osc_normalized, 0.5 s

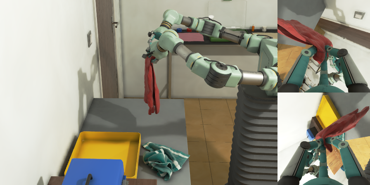R 672 -58 1226, 37 70 -61, -83 -5 -56, 1, tips 0 -7 146, 11 7 148, -6 1 147. L 670 24 1226, 37 -69 -62, 83 -6 56, 3, tips 0 9 148, 9 -5 149, -8 -3 148. Base. Camera 541 1751 1891, 10 -89 -45, -99 -10 -2

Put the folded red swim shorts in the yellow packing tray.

[0.011, 0.013, -0.005, -0.003, 0.003, 0.000, 0.43, 0.000, 0.000, 0.000, 0.000, 0.000, 0.000, 0.000, 0.000, 0.000, 0.011, 0.015, -0.006, -0.009, 0.000, -0.001, 0.36, 0.000, 0.000, 0.000, 0.000, 0.000, 0.000, 0.000, 0.000, 0.000, 0.463, 0.534, 0.000]
